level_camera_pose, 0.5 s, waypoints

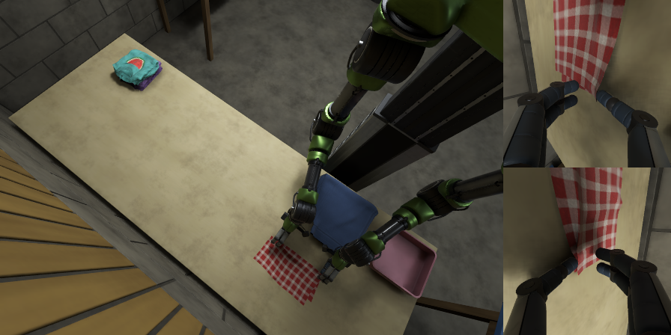R 201 1082 76, -41 72 -55, -43 -69 -58, 25, tips 0 -22 145, 12 20 147, -12 20 147. L 389 1080 -65, -41 72 -56, 43 70 58, 24, tips 0 21 146, 12 -20 147, -12 -20 147. Base. Camera 1113, 8 93 35, 100 -8 0
R550770269459572445457431442025t500500500i500500500m500500500 L597770234459572444543570558024t500500500i500500500m500500500 B500500500

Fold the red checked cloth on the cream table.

R550770269459572445457431442024t500501500 Lt500499500
